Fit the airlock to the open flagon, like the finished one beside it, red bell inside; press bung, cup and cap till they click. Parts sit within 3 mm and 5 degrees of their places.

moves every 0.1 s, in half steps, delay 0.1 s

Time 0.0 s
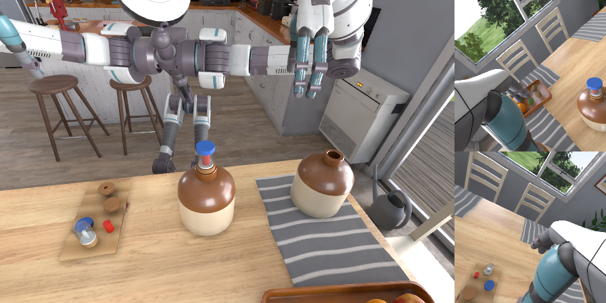C540 R397548355500600500492500400119t521486652i530630654m506630655e303537428 L544544371500600500507500600119t521514652i530370654m506370654e613560458

hold
B500499500
B500496500
B499491500
B499486500
B499482500
B499478500
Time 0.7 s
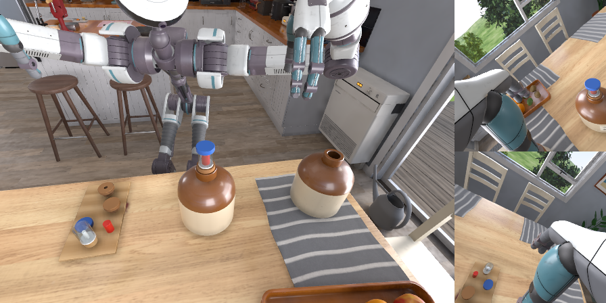C540 R393548355500600500492500400119t521486652i530630654m506630655e298537429 L541545371500600500507500600119t521514652i530370654m506370654e608560459

B498473500
B498470501
B497467501
B497465501
B497462500
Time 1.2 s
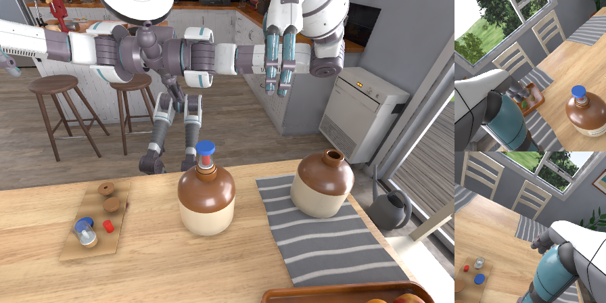C540 R379548357500600500492500400119t521486652i530630654m506630655e283537431 L527545374500600500507500600119t521514652i530370654m506370654e593560461

B498460500
B498459500
B497459501
B497459501
B497459500
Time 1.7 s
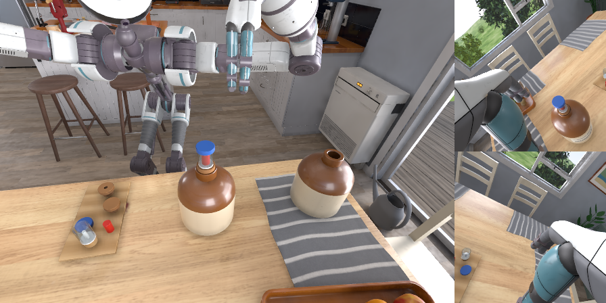C540 R359549360500600500492500400119t521486652i530630654m506630655e263537433 L507545376500600500507500600119t521514652i530370654m506370654e573560464

B497460500
B497462500
B498464501
B498466500
B498469500
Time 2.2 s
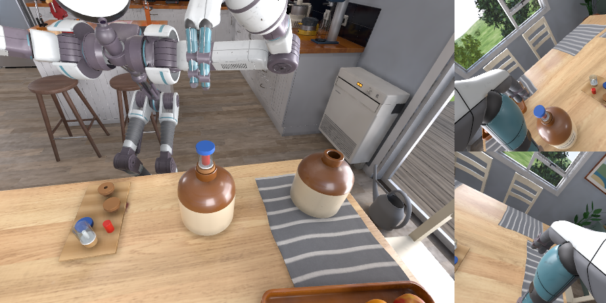C540 R340548363500600500493500400119t521486652i530630654m506630655e245537436 L488544379500600499507500600119t521514652i530370654m506370654e555560467

B498473500
B498477501
B498481501
B499485500
B500489500
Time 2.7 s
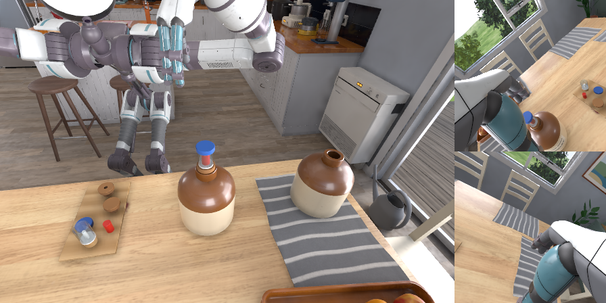C540 R328548365500600500493500400119t521486652i530630654m506630655e234537437 L475544381500600499507500600119t521514652i530370654m506370654e544560469

hold
hold
hold
hold
hold
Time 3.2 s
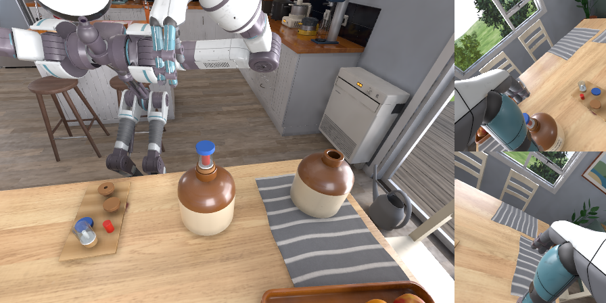C540 R327548364500600500493500400119t521486652i530630654m506630655e233537437 L474545381500600500507500600119t521514652i530370654m506370654e542560469

hold
hold
hold
hold
L486518497500502500500t500499500i500501500m500502500
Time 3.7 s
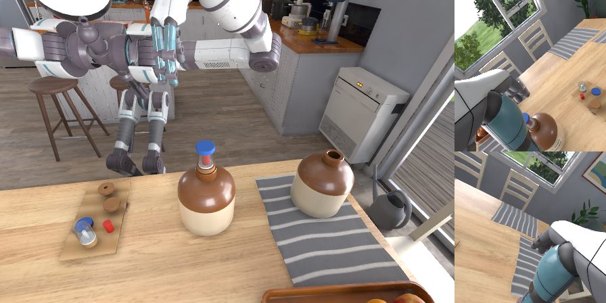C540 R327548365500600500493500400119t521486652i530630654m506630655e233537437 L474545381500600500507500600119t521514652i530370654m506370654e542560469

L468536495500504500500t500495501i500505501m500505500
L451558492500506500500t500492501i500508501m500508500
L440568490500508500500t500490501i500509501m500510500
L430582490500510500500t500490500i500510500m500511500
L424588488501512502500t500490500i500510500m500511500
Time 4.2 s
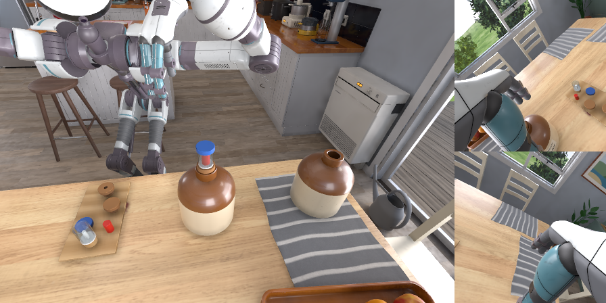C540 R327548365500600500493500400119t521486652i530630654m506630655e233537437 L464556379501600500512500599103t522503653i530381655m506380654e542563467

L422592488501514502500t500490500i500510500m500511500
L421592486499516503500t500494500i500504500m500505500e493510478
L421592486498518501500t500495500i500504500m500504500e494508477
L422592488499518503500t500495500e489510469
L423592487501516502500t500480499i500512499m500507499e489508466
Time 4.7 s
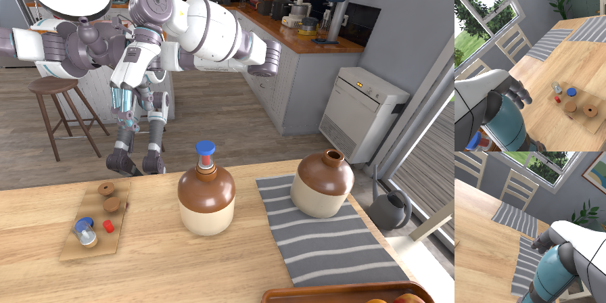C540 R327548364500600500493500400119t521486652i530630654m506630655e233537437 L444579376501600500524500597079t522492653i530392655m506392654e540565460

L423594487501516502500t499500500i500501500m500501500e486512459
L425594486498516501500t500505500
L424596488498516501500
L427596489498514501500t500504500
L429596488499514503500
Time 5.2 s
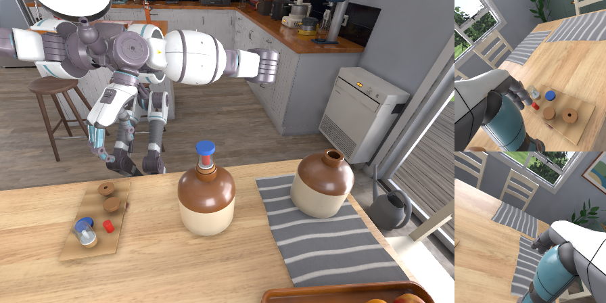C540 R327548364500600500493500400119t521486652i530630654m506630655e233538437 L425603372501600500537500593075t521490653i530394655m506394654e535569448

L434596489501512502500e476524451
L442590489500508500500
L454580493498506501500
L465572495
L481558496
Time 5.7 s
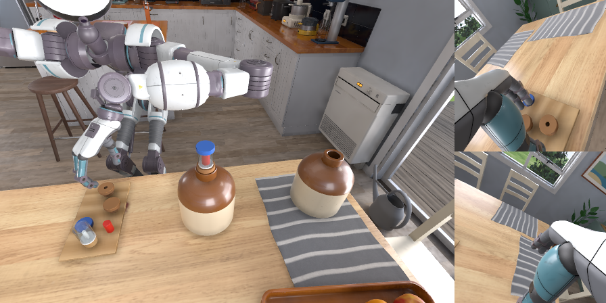C540 R326549364500600500493500400119t521486652i530630654m506630655e233537437 L411625370500600501545499589077t521491653i530394655m506394654e529576437

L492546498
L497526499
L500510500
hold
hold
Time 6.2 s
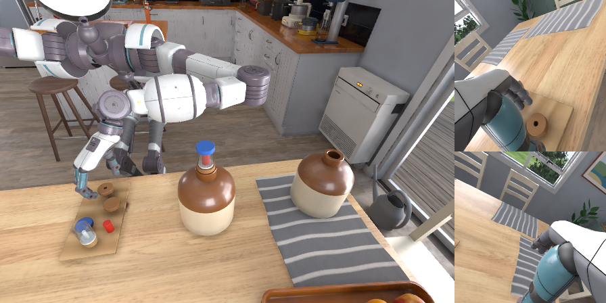C540 R327548365500600500493500400119t521486652i530630654m506630655e233537437 L409633369500600500545500589077t521491653i530394655m506394654e529579436

hold
L495500482500484500500e487496480
L490500463500468500500e473494460
L486500454500462500500
L488500457499466498500
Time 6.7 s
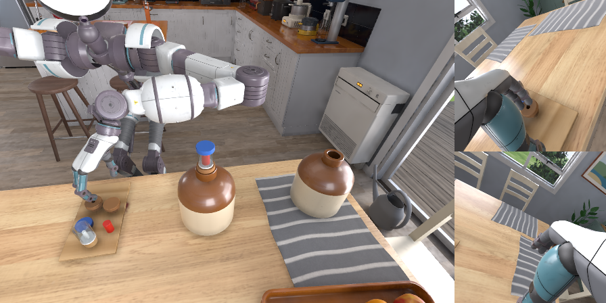C540 R327548365500600500493500400119t521486652i530630654m506630655e233537437 L408633365499600500532500595077t521491653i530394655m506394654e525578430

L492500474499478498500
hold
hold
L500498500
hold
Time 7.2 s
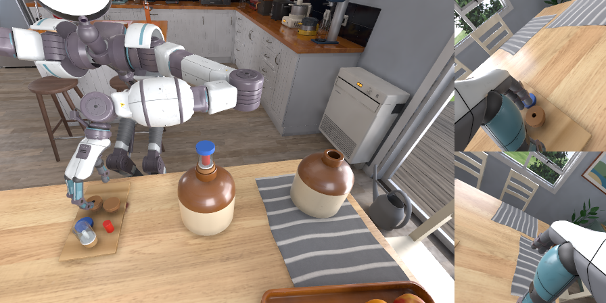C540 R327548365500600500493500400119t521486652i530630654m506630655e233537437 L407633361500600500520500598077t521491653i530394655m506394654e522579426

L498500497500508500500t500496500i500502500m500503500
L497502495500522500500t500495500m500502500
L497504492500532500500t501478498i500513499m500507499
L498504489500536500500t500499500i500501500m500502500
L497504488500538500500t500504500i500499500
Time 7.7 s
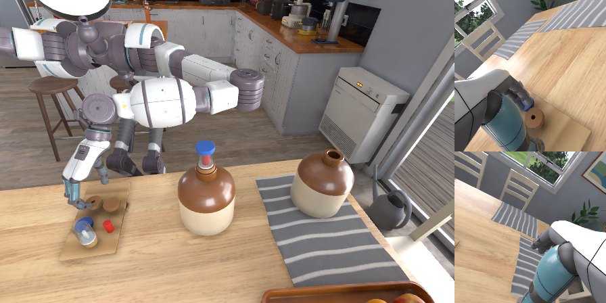C540 R327548365500600500493500400119t521486652i530630654m506630655e232537437 L406633359500600500535500594057t522478653i530402654m506399654e523579428

L495502489501538502500e510494510
L496504491501538502500
L496502491499536503500
L498504489500536500500
L498504489500538500500
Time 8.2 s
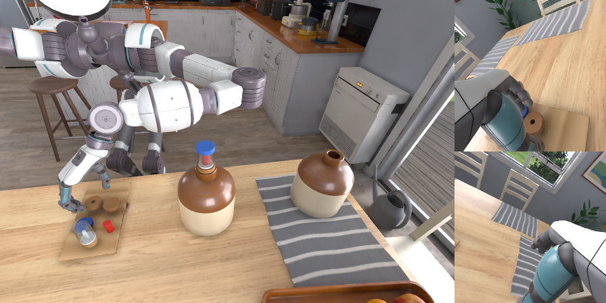C540 R327548365500600500493500400119t521486652i530630654m506630655e232537437 L405634357500600500563500577068t521486653i530398655m506398654e524579429

L496502491501530502500
hold
L499500498500504500500
hold
hold
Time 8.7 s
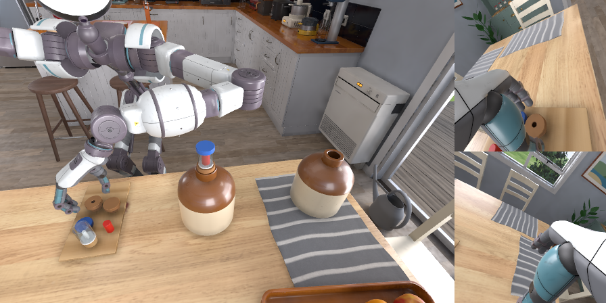C540 R327548365500600500493500400119t521486652i530630654m506630655e233537437 L405635355500600500576500566068t521486653i530398655m506398654e523579429

L501510502t500498500i500501500m500502500
L499520503t500494500i500505500m500505500
L499524503t500491500i500508500m500508500e500502500
L500520500t500489500i500510500m500510500
L500514500t500490500i500511500m500511500
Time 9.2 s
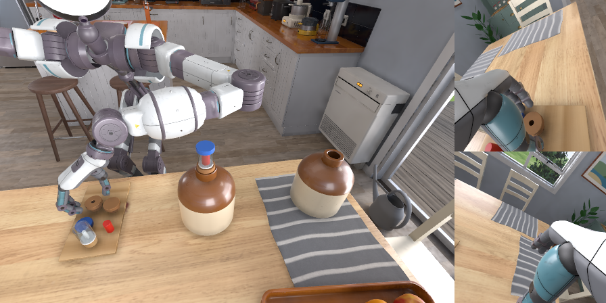C540 R327549364500600500493500400119t521486652i530630654m506630655e233537437 L405638356500600500575500566055t522479653i530404655m506404654e524580429

L500512500t500501500i500502500m500501500
Lt500495499i500504499m500501499
Lt501489498i500507498m500503499
L500500500t501483497i500511498m500506499
Lt501486497m500506499
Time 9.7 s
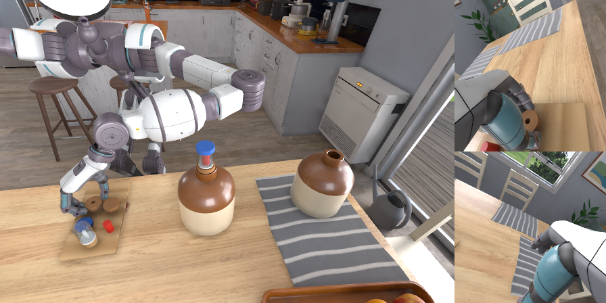C540 R327548365500600500493500400119t521486652i530630654m506630655e233537437 L405640355500600500575500566040t522472653i530412654m506410654e524581429

Li500510498
L500498500t501486497m500506498
L500484500
L501468502
L509446506500496500500
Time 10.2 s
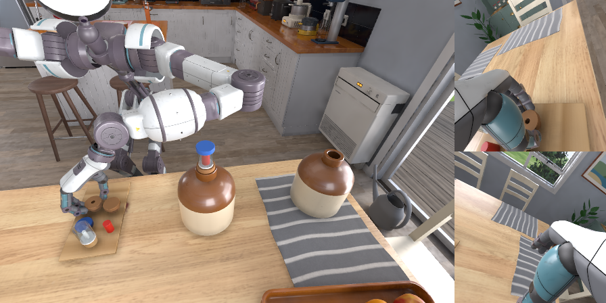C540 R327549364500600500493500400119t521486652i530630654m506630655e233537437 L405638356500600500575500566039t522471653i530413654m506411654e524580429

L519432514500494500500
L537420526500490500500e529468539
L555418535500488500500e538466556
L572422543502486499500e547472572
L585430546502484499500e551480586
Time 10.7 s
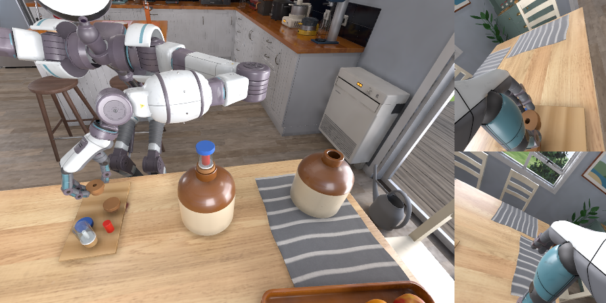C540 R327548364500600500493500400119t521486652i530630654m506630655e232537437 L413620361500600499570500571039t522471653i530413654m506411654e531573440

L592438546502482499500e549482593
L596446546502482499500
L600450543502482499500
L604456543502480499500
L608460538502478499500
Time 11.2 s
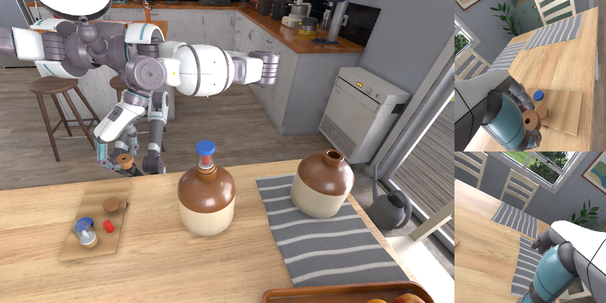C540 R327549365500600500493500400119t521486652i530630654m506630655e232537437 L439605374500600500557500582039t522471653i530413654m506411654e542571465

L610462534500478500500
L612464530500478500500
L614466529502476499500
L613468525502476499500
L616472521502476499500e508512579
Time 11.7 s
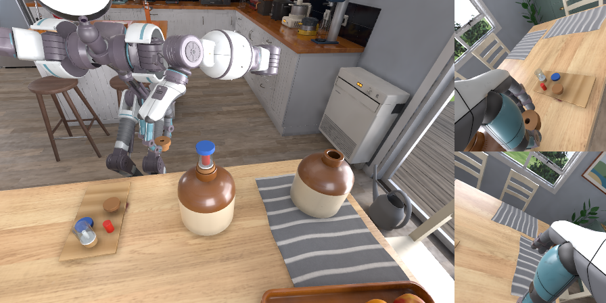C540 R327548365500600500493500400119t521486652i530630654m506630655e232537437 L467596383500600500540500592039t522471653i530413654m506411654e547573491

L615474516502476499500e505516572
L617474512502476499500e503518565
L618474509502478499500e501512558
L618478507501478497500e499510549
L618478502501476497500e498506540
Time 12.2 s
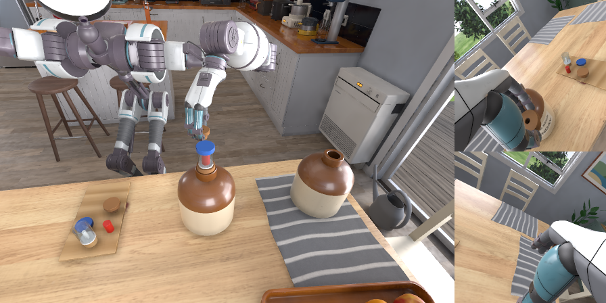C540 R327548365500600500493500400119t521486652i530630654m506630655e232537437 L493590386499600500523500597039t522471653i530413654m506411654e547576508

L617478498499476498500e498506533
L618482495500478500500e497502521
L618482492499480498500e499506513
L619484487501480497500
L620484484501480497500
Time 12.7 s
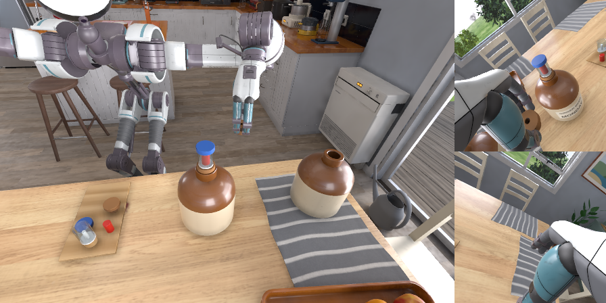C540 R327548365500600500493500400119t521486652i530630654m506630655e232537437 L522585386499600500504500600039t522471653i530413654m506411654e547577513

L618486478501480497500
L617488473499482498500
L615490470499484498500e503498472
L616492467499484498500
L614494461501486497500
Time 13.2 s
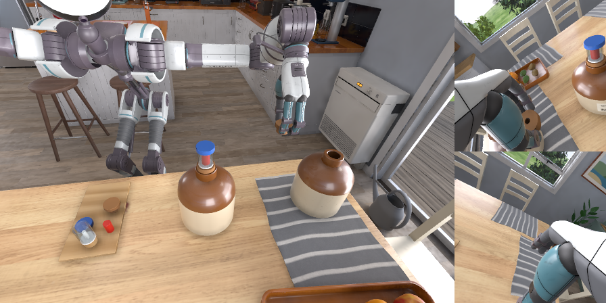C540 R327549365500600500493500400119t521486652i530630654m506630655e232537437 L552582381499600500488500599039t522471653i530413654m506411654e547576508

L612496458499488496500
L599502457
L588504459498496497500
L573510462
L558516468
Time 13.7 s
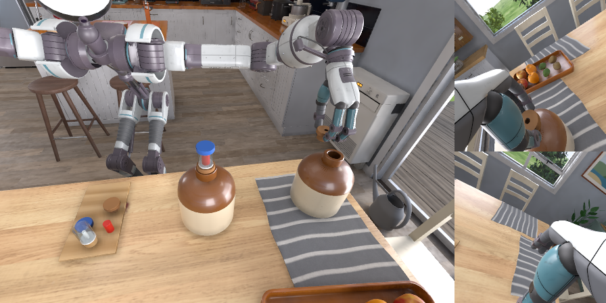C540 R327548365500600500493500400119t521486652i530630654m506630655e233537437 L578582372499600500481500598039t522471653i530413654m506411654e547573496

L536522478501500497500
L518524488
L505516494
hold
L499500498
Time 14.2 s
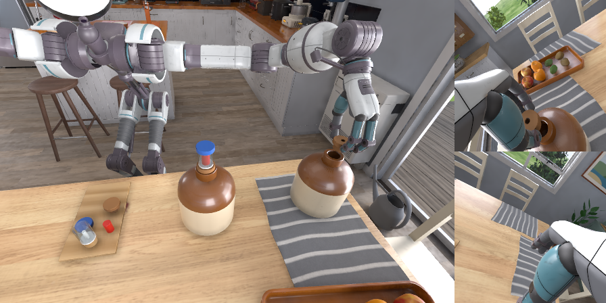C540 R327548365500600500493500400119t521486652i530630654m506630655e233537437 L585586369500600501481499598039t522471653i530413654m506411654e547573493

hold
hold
hold
Lt500483497i499512498m501507499
L498504501t501479495i499514497m501509498
L497508502t501478495i499514497
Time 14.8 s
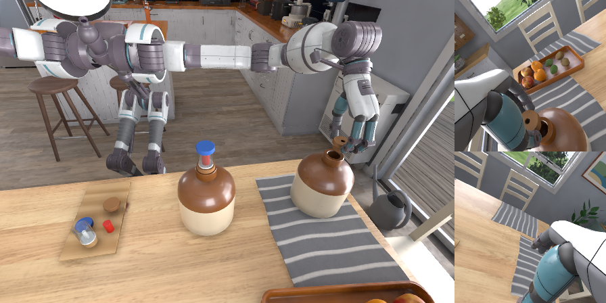C540 R327548365500600500493500400119t521486652i530630654m506630655e233537437 L584587369500600500481500598038t521471653i530414654m506412654e547573493

L497512502t502476494i500515496m500510497
L497512502
L498512501
L497512502
L497514502
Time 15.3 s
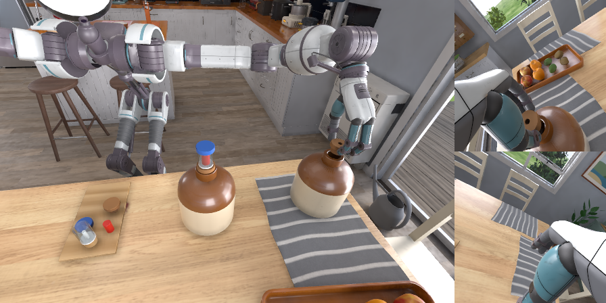C540 R327548365500600500493500400119t521486652i530630654m506630655e233537437 L584590369500600500481500598038t521471653i530414654m506412654e547573495

L497514502
L500512500
L500510500
L500510500
L500510500
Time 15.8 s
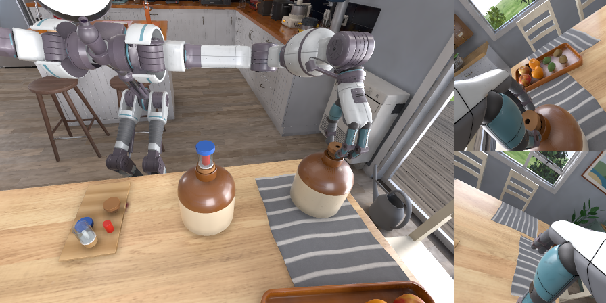C540 R327548365500600500493500400119t521486652i530630654m506630655e233537437 L583593369500600500481500598038t521471653i530414654m506412654e547573497

L500510500
L500514500
L500514500
L503516501
L503518501
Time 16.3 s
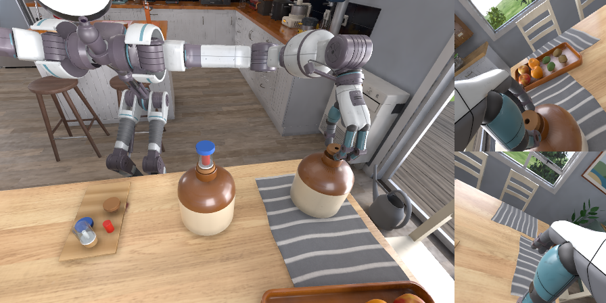C540 R326548365500600500493500400119t521486652i530630654m506630655e233537437 L583594369501600500481500598038t521471653i530414654m506412654e547573497

L503520501
L501520502
L501516502
hold
L503516501501500502500
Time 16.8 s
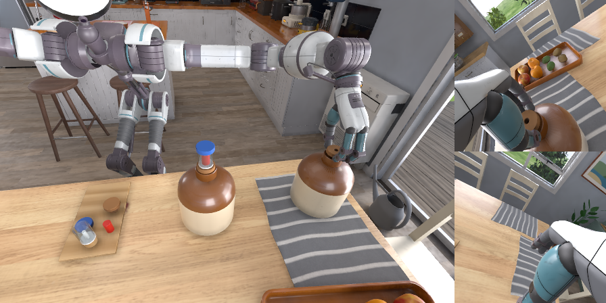C540 R326548365500600500493500400119t521486652i530630654m506630655e233537437 L583595369501600499481501598038t521471653i530414654m506412654e547573498

Le501508502
L503502501
hold
Lt503476494
L501504502500500500500
hold
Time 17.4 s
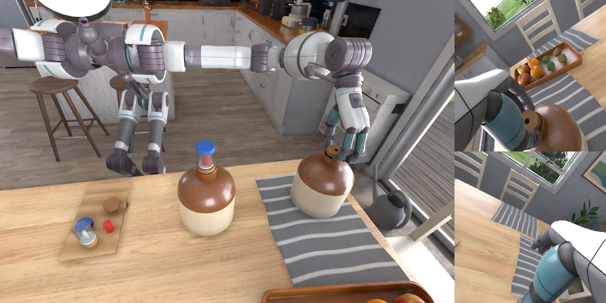C540 R327548365500600500493500400119t521486652i530630654m506630655e233538437 L583595369500600500481500598038t521471653i530414654m506412654e547574497

hold
Lt502486498i499508499m500505499
L501506502t500499500i500501500m500501500
Lt500501500i500499500m500499500
hold
Lt500501500
L501500502i500499500m500499500
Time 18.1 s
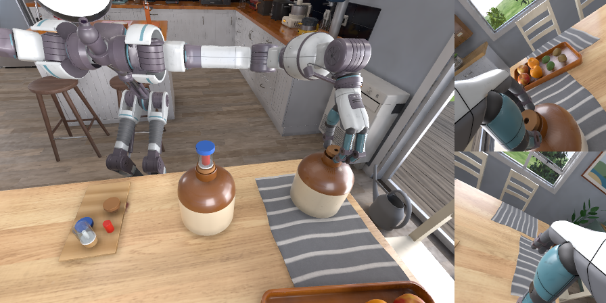C540 R327549364500600500493500400119t521486652i530630654m506630655e233538437 L583596369500600500481500598042t522473653i530412654m506410654e547574498

L501490502t500504500i500496500m500496500
L501478502t500506500i500493500m500494500
L499472503t500504500
L500472507t500502500i500497500m500499500
L502480521
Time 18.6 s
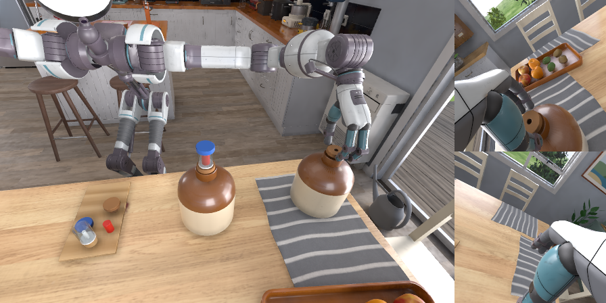C540 R327548365500600500493500400119t521486652i530630654m506630655e233538437 L583591370500600500481500598053t521478653i530405654m506404654e547574497

L504488534
L504500541
L501506538
L500510524
L500510510
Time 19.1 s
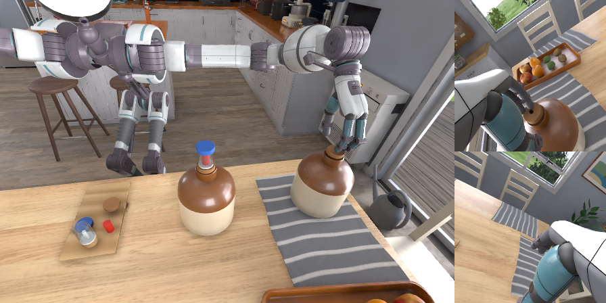C540 R327548365500600500493500400119t521486652i530630654m506630655e233538437 L584591378500600500481501598053t521479653i530405654m506405654e547574505

L499514503
L501520502
L501526502
L501532502i499501501m500501501
L502536499
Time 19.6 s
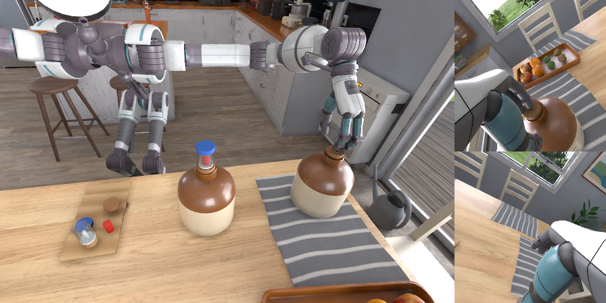C540 R326548365500600500493500400119t521486652i530630654m506630655e233538437 L584591379501600497481503598053t521479653i530405654m506405654e547574507

L502542499
L503546498
L503546501i501501500m501500501
hold
L503546498m501500501
